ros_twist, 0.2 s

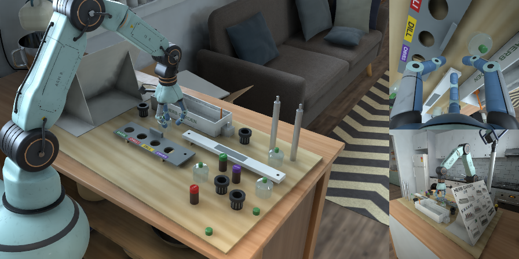R 463 -71 82, 1 0 -100, 100 -1 1, 37, tips 0 -27 147, 23 14 147, -23 13 147. Base. Camera -524 -929 889, 67 51 -54, 60 -80 0

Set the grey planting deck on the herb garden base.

twist: {linear: {x: -0.100, y: 0.065, z: -0.052}, angular: {x: -0.02, y: -0.02, z: -0.15}}
gripper: {position: 0.037}
thumb: {thumb_x: 0.000, thumb_y: 0.000, thumb_z: 0.000}
index: {index_x: 0.000, index_y: 0.000, index_z: 0.000}
middle: {middle_x: 0.000, middle_y: 0.000, middle_z: 0.000}
cmd_vel: {linear: {x: 0.000, y: 0.000}, angular: {z: 0.00}}
